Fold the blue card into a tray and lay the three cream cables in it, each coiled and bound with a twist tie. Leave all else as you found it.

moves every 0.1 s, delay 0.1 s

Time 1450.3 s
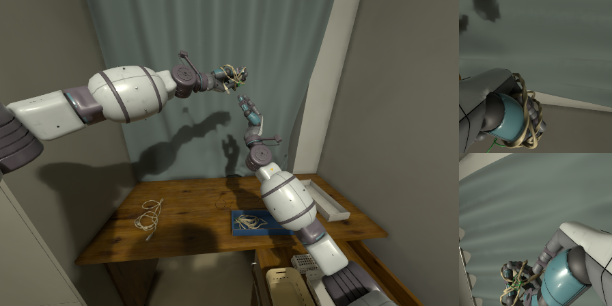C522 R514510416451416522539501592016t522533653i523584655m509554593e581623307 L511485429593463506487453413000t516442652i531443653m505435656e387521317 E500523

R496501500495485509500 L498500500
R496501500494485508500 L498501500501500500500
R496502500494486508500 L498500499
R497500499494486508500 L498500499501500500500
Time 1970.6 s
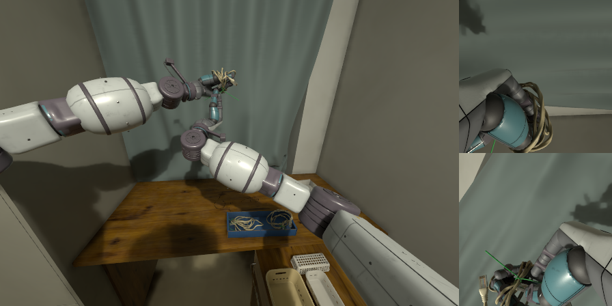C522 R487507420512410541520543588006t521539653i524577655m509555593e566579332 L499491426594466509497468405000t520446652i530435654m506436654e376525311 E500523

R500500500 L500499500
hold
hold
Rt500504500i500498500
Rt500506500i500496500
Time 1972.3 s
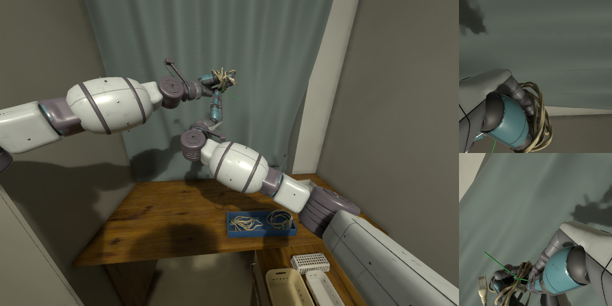C522 R487507420512410541520543588000t521551655i525566656m509554593e566579332 L499490426594466509497468405000t520446652i530435654m506436654e376525311 E500523

Rt501516494i502486495
R500499500m500500496
Rm500500496
Rt502515495m500500496
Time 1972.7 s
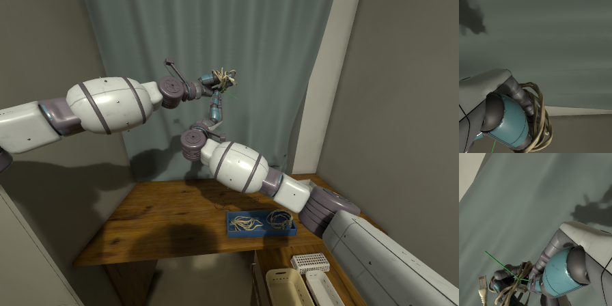C522 R487507420512410541520543588000t521552654i525566656m509555588e566579332 L499490426594466509497468405000t520446652i530435654m506436654e376525311 E500523

R501501499500500502500m500500496
R502502495501500505500m500500496
R503503493501499507500m500500496
R504502492501499508500m500500496
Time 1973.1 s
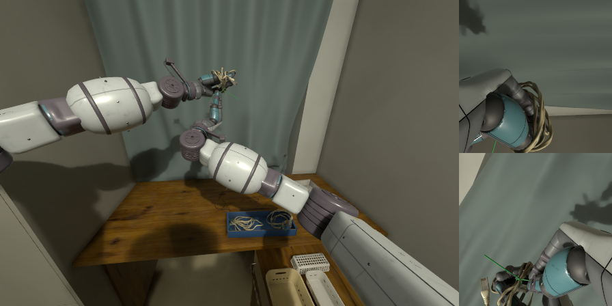C522 R488507419516410540518543589000t521552654i525566655m509555583e565580332 L499490426594466509497468405000t520446652i530435654m506436654e376525311 E500523

R506502493501500509500m500500497
R507501494502500509500m500501497e497504499
R508499496502499508500
R508498497502499508500
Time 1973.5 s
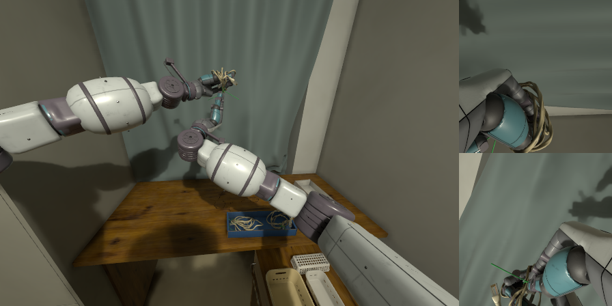C522 R491508416527412539511543590000t521552654i525566655m509555579e563583331 L499490426594466509497468405000t520446652i530435654m506437654e376525311 E500523

R508497499501499509500
R507496500501499509500
R507495502502500509500
R507495503502500509500e492497501
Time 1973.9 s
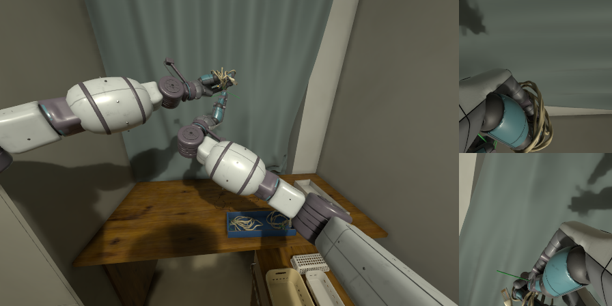C522 R495506416537415538505542591000t521552654i525566655m509556578e562584331 L499490426594466509497468405000t520446652i530435654m506437654e376525311 E500523

R505495503501500507500
R502497502500499504500
hold
hold
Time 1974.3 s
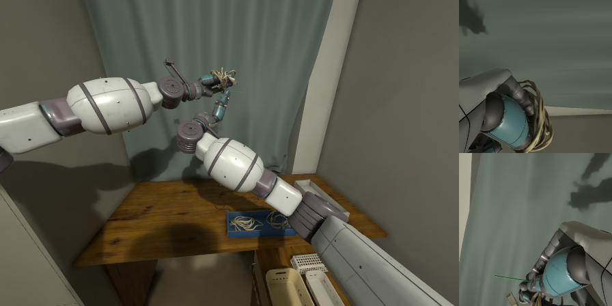C522 R497505417544418537500541591000t520552654i525566655m509556578e559583331 L499491426594466509497468405000t520446652i530435654m506437654e376525311 E500523

hold
hold
Lt503490496i500510496m500502498
Rt502508497i502492497m500499503 Lt504482493i499516494m500505497
Rt501496499i500502499m500500507 Lt505477490i499519492m501507496
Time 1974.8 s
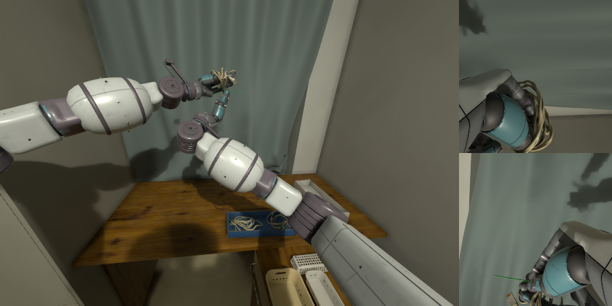C522 R497505417544418537500541591000t520552654i525566655m509556578e559583331 L499491426594466509497468405000t520446651i530435654m506437654e376525311 E500523

Rt501488499i499512500m500499512
Rt500486500i498511500m500500511 Li500519491
Rt500488500i498510500 Lt505477490
Rt500495500i499503500
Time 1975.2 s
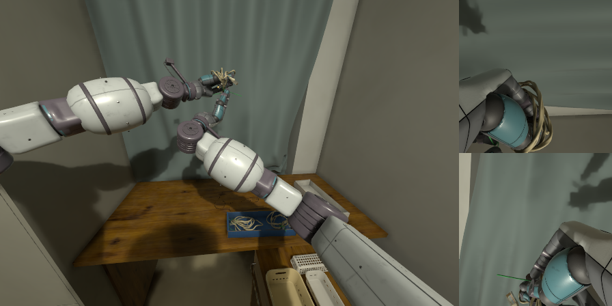C522 R497505417544418537500541591001t521543653i524575655m509554590e559583331 L499491426594466509497468405000t520445651i530436655m507437653e376525311 E500523

Rt500499500m500500501 Li496517492
Ri500499500
Rt500501500
Li501520491
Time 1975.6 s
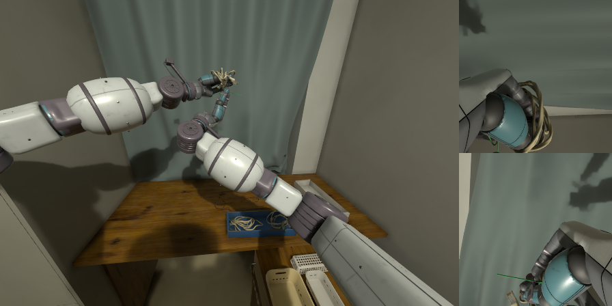C522 R497505417544418537500541591008t521538653i523578655m509555592e559583331 L499491426594466509497468405000t518445651i527436654m507437653e376525311 E500523

hold
hold
Lt504479490i494514493m500508496
Li493510495
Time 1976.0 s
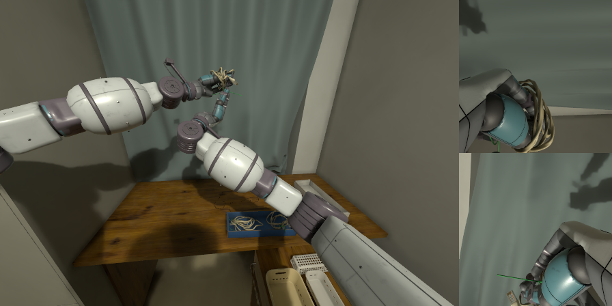C522 R497505417544418537500541591007t521539653i523577655m509555593e559583331 L499491426594466509497468405000t521443651i536442652m507436653e376525311 E500523

Li494511495
R500501499 Li497514493
R499505498
R497510497
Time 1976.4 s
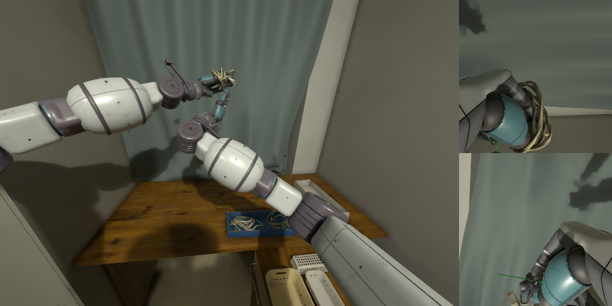C522 R497505417544418537500541591007t521539653i523577655m509555593e559584331 L499491426594466509497468405000t518442650i532440653m506436654e376525311 E500523

R496512496 Li494511495
R496511496e499505499
R497507498e500501500
Li496514493
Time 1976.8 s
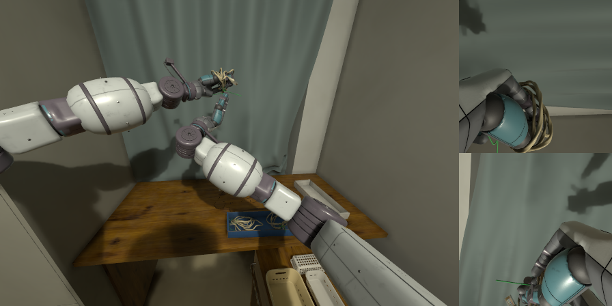C522 R495510415544418537500541591007t521539653i523577655m509555593e559586330 L499490426594466509497468405000t519442650i532441653m506436654e376525311 E500523

hold
hold
hold
hold
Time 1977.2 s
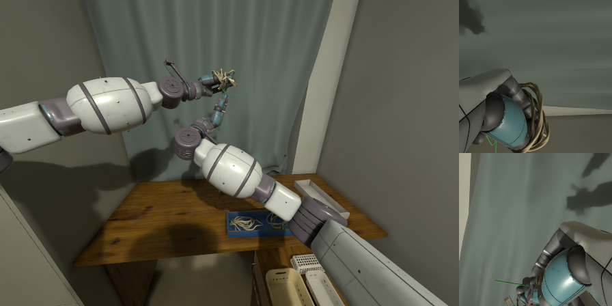C522 R495510415544418537500541591007t521539653i523577655m509555593e559586330 L499490426594466509497468405000t515442650i527439653m505434654e376525311 E500523

hold
Li502516493
R499500500500501497500 Lt509484494i502513494m501509496
R496501502499501493500 Lt508487495i502511495m501508496
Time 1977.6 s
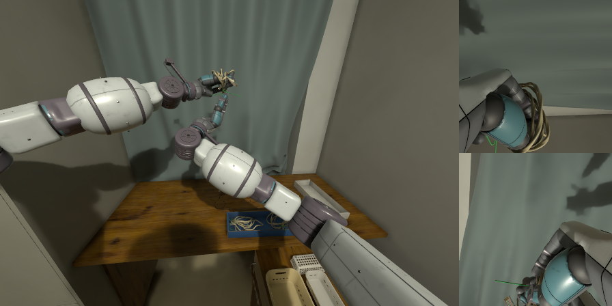C522 R495510415544418537501541591007t521539653i523577655m509555593e559586330 L499490426594466509497468405000t515442650i527439653m505434654e376525311 E500523

R495502503498501489500 Lt508489497i502510496m501507497
R494502504498501488500 Lt507491497i500508496m501506497
R495501504498501489500e510493501 Lt506492498i499508497
R495499504499501490500 Li499508497
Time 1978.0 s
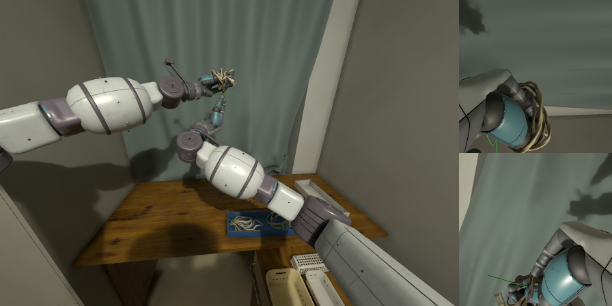C522 R492511416532413538509543590007t521539653i523577655m509555593e561586330 L499490426594466509497468405000t517442650i530440653m505434655e376525311 E500523

R496497504499500493500 Lt506493498i499507497
R497497504499500496500 Lt506493498
R498493504499500498500
R499491504 Lt506494498
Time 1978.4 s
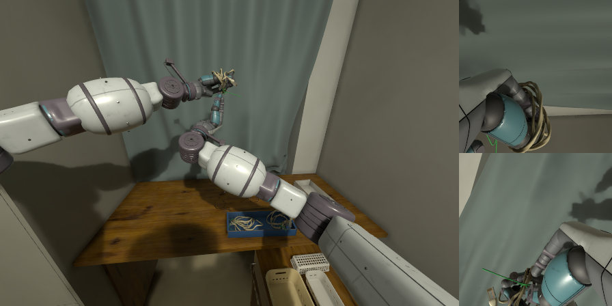C522 R490509418524411539513543589007t521539653i523577655m509555593e564583331 L499491426594466509497468405000t517442650i530439654m505434655e376525311 E500523

R499493503500500499500
hold
hold
hold
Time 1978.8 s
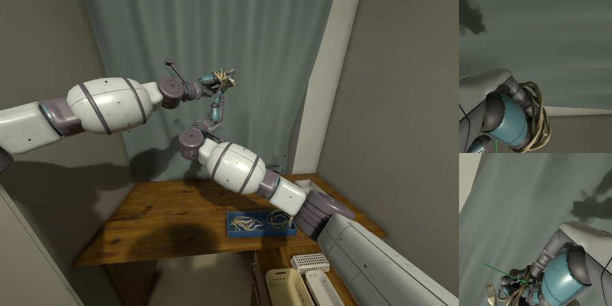C522 R490507419523411539514543589007t521539653i523577655m509555593e563582331 L499491426594466509497468405000t517442650i530439654m505434655e376525311 E500523

Rt500503500i500496500
Rt500504500i500495500
Rt500504500i500495500
Rt500504500i501494500
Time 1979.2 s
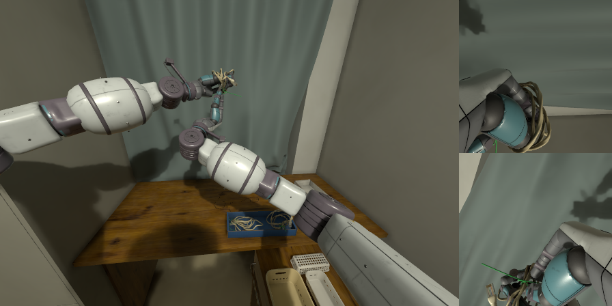C522 R490507419523411539514543589002t521542653i524574655m509555593e563582331 L499491426594466509497468405000t517442650i530439654m505434655e376525311 E500523

Rt500504500i501494500
Rt500504500i501494500
Rt500504500i501495500
Rt500504500
